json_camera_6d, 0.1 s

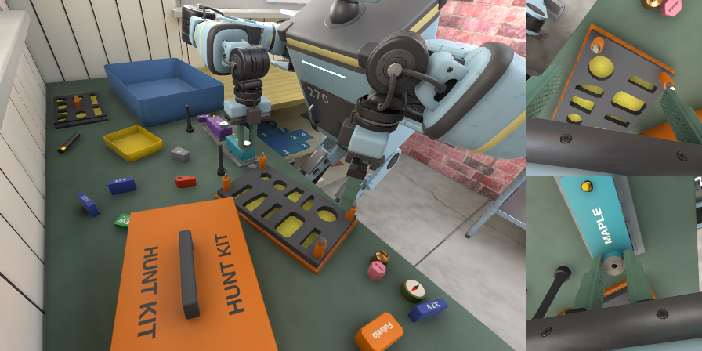R -47 -92 685, -7 78 62, 88 -25 41, 22. L 164 14 452, -6 78 62, -44 53 -72, 110. Base. Camera 419, 7 -78 -62
{"right": {"position": [-0.047, -0.092, 0.685], "rotation": [-0.476, -0.573, 0.667, 0.877, -0.247, 0.413], "gripper": 0.022}, "left": {"position": [0.164, 0.014, 0.452], "rotation": [0.894, 0.315, -0.318, -0.444, 0.534, -0.719], "gripper": 0.110}, "base": [0.000, 0.000, 0.000]}

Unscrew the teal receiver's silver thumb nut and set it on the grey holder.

{"right": {"position": [-0.047, -0.092, 0.685], "rotation": [-0.817, -0.402, 0.413, 0.572, -0.476, 0.668], "gripper": 0.016}, "left": {"position": [0.165, 0.015, 0.452], "rotation": [0.894, 0.315, -0.318, -0.444, 0.534, -0.719], "gripper": 0.110}, "base": [0.000, 0.000, 0.000]}
